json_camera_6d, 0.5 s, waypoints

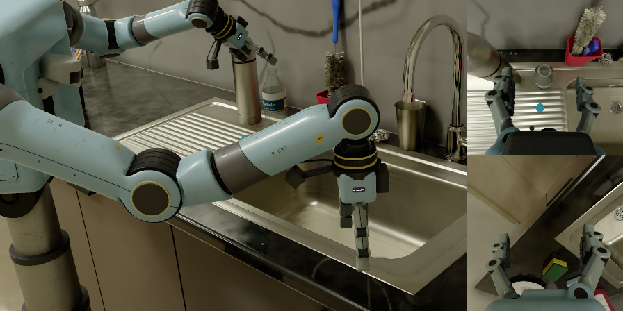R 197 146 1030, 11 91 41, 5 -42 91, 104. L 71 -253 1708, 63 40 66, 62 26 -74, 93. Camera 698, -11 -91 -41
{"right": {"position": [0.197, 0.146, 1.030], "rotation": [-0.992, 0.077, 0.095, 0.055, -0.417, 0.907], "gripper": 0.104}, "left": {"position": [0.071, -0.253, 1.708], "rotation": [0.471, -0.878, 0.088, 0.617, 0.256, -0.744], "gripper": 0.093}}

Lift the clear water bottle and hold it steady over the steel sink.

{"right": {"position": [0.197, 0.145, 1.030], "rotation": [-0.992, 0.077, 0.095, 0.055, -0.418, 0.907], "gripper": 0.104}, "left": {"position": [0.080, -0.227, 1.726], "rotation": [0.470, -0.878, 0.086, 0.617, 0.258, -0.743], "gripper": 0.085}}
